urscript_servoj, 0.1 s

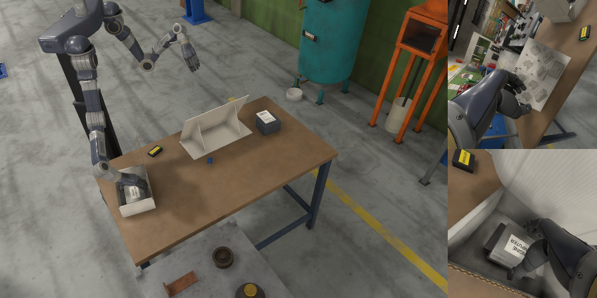R joints 79 27 -14 46 44 -79 -105, 300 -536 843, 0 -1 -100, 90 44 0, 96, tips 15 -15 121, 21 109 123, 4 109 124, -13 110 120, -26 101 104. L joints 16 31 -3 96 47 -100 -73, 523 168 1147, 34 -6 -94, -24 96 -14, 34, tips 15 -22 125, 21 -71 126, 4 -71 125, -13 -72 122, -27 -74 109. Torso joints 780. Base. Camera 940 -1585 2186, -10 71 -69, 99 11 -4
servoj([1.3865, 0.4630, -0.2381, 0.8092, 0.7656, -1.3744, -1.8346]) # right
rq_move(0) # right
set_thumb([0.015, -0.015, 0.121]) # right
set_index([0.021, 0.109, 0.123]) # right
set_middle([0.004, 0.109, 0.124]) # right
set_ring([-0.013, 0.110, 0.120]) # right
set_little([-0.026, 0.101, 0.104]) # right
servoj([0.2727, 0.5458, -0.0547, 1.6715, 0.8192, -1.7453, -1.2813]) # left
rq_move(164) # left
set_thumb([0.015, -0.022, 0.125]) # left
set_index([0.021, -0.071, 0.126]) # left
set_middle([0.004, -0.071, 0.125]) # left
set_ring([-0.013, -0.072, 0.122]) # left
set_little([-0.027, -0.074, 0.109]) # left
set_torso([0.780])
set_base([0.000, 0.000, 0.0000])

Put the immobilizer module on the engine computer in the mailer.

servoj([1.4022, 0.4346, -0.2354, 1.0072, 0.7403, -1.5095, -1.7266]) # right
set_thumb([0.015, -0.015, 0.122]) # right
set_ring([-0.013, 0.109, 0.120]) # right
set_little([-0.028, 0.105, 0.102]) # right
set_ring([-0.013, -0.071, 0.122]) # left
set_base([0.000, 0.000, -0.0002])
